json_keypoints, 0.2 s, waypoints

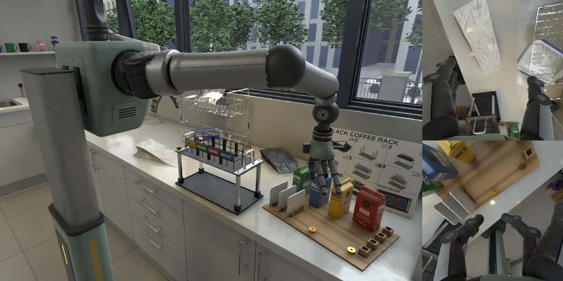R 489 -553 223, 0 1 -100, -65 -76 -1, 32, tips 0 -26 145, 23 102 129, 0 24 146, -23 102 129. L 575 415 310, 0 0 -100, 98 -20 0, 126, tips 0 76 145, 23 -74 147, 0 -74 147, -23 -74 147. Base. Camera -325 -874 661, 66 67 -34, 71 -71 -2
{"right": {"points": [489.3, -553.8, 342.8, 506.0, -533.0, 223.0, 472.3, -572.3, 222.6], "thumb": [0.0, -25.6, 145.2], "index": [23.0, 102.4, 129.0], "middle": [0.0, 23.9, 146.5], "ring": [-23.0, 102.4, 129.0]}, "left": {"points": [575.9, 415.0, 430.1, 647.1, 400.6, 309.9, 503.9, 429.4, 310.4], "thumb": [0.0, 75.7, 144.9], "index": [23.0, -74.0, 146.6], "middle": [0.0, -74.0, 146.6], "ring": [-23.0, -74.0, 146.5]}, "base": [0.0, 0.0, 0.000]}

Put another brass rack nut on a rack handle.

{"right": {"points": [488.2, -564.2, 297.6, 505.5, -544.3, 177.7, 471.6, -583.5, 177.5], "index": [23.0, 102.8, 128.7], "middle": [0.0, 24.3, 146.9], "ring": [-23.0, 102.5, 128.9]}, "left": {"points": [575.8, 414.9, 430.2, 646.9, 400.4, 309.9, 503.7, 429.3, 310.5]}, "base": [0.0, -0.1, 0.000]}
